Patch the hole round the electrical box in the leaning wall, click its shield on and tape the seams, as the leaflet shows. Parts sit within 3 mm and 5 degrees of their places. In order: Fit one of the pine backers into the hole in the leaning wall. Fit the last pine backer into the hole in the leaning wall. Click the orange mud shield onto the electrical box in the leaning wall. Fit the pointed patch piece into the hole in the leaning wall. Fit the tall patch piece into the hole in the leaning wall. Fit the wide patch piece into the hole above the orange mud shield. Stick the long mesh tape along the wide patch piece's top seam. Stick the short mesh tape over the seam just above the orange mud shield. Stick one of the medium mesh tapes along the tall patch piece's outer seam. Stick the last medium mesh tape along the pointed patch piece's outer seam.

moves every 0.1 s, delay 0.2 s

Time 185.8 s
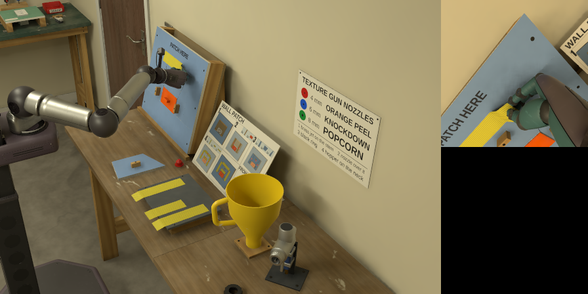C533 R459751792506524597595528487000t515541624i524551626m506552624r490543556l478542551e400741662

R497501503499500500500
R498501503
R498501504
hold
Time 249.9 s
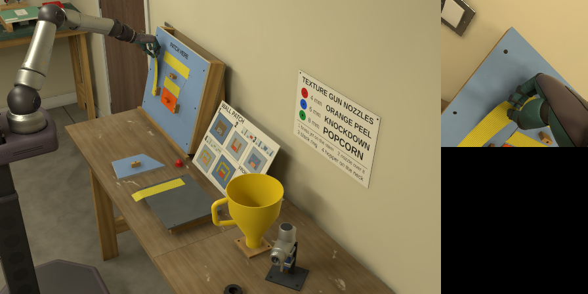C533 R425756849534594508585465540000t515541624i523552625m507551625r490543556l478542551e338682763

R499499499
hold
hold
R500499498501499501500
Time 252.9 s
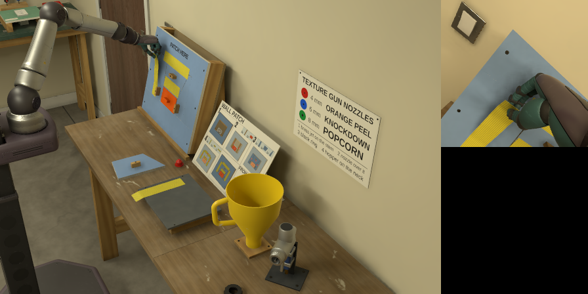C533 R426756848529594518578465553000t515541624i524553626m507551625r490543556l478542551e342679759

hold
R500501497500499500500
R500501497
R499502497
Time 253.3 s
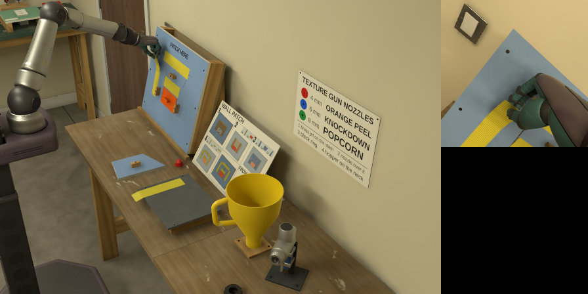C533 R426757848529594519577465554000t515541624i524553626m507550625r490543556l478542551e342678758

hold
R499501498
R499501498
R499502498t500512496i498494497m499494497
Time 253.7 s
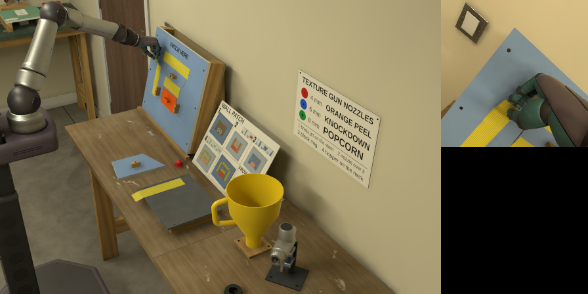C533 R426757848529594519577465554000t515541624i524553626m507550625r490543556l478542551e342678758

R499502497
R498502498
R498502498
hold
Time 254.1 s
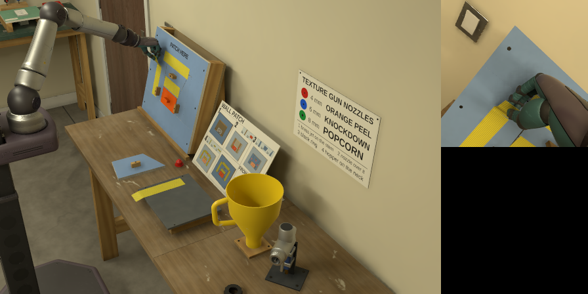C533 R426758848529594519577465554000t515541624i523552625m506551625r490543556l478542551e342679759

R499502499
hold
hold
hold
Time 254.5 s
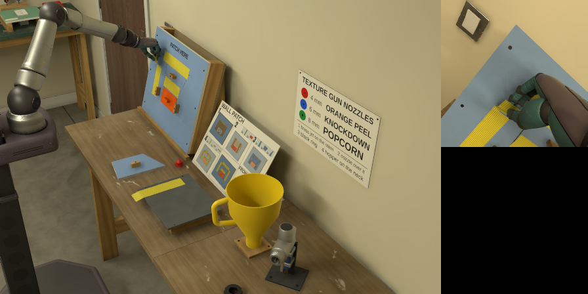C533 R425759847529594519577466554000t515541624i523552625m506551625r490543556l478542551e341679759

Rt500509497i499496499m500496498
Rt500503499i500498499m500498499
Rt500499500i500501500m500501500
Rt500497500i500503500m500503500
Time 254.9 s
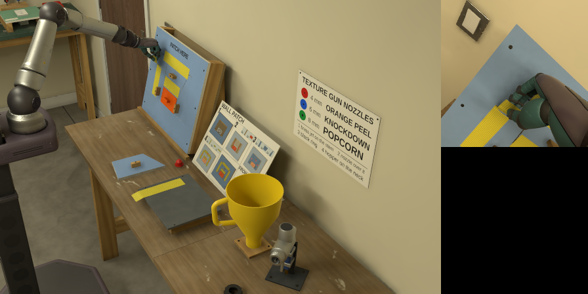C533 R425759847529594519577466554000t515541624i523553625m506551625r490543556l478542551e341679759

Rt500495500i500505500m500505500
Rt500492500i500508500m500511500r500498504l500498503
Rt500494500i500506500m500512500r500499503l500499503
Rm500511500r500498507l501498506
